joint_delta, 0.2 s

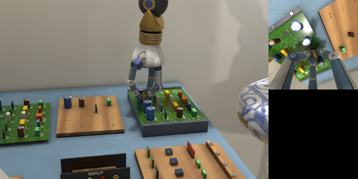R joints -11 27 -24 118 20 35 29, 467 -63 62, 6 1 -100, 56 -83 3, 4, tips 0 -9 145, 12 7 147, -7 2 144. Torso joints 479. Base. Camera 604 848 455, -11 -92 -38, -99 11 1

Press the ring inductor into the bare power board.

R501501501500501499499496t500507496i485491491m509499495 B500500500
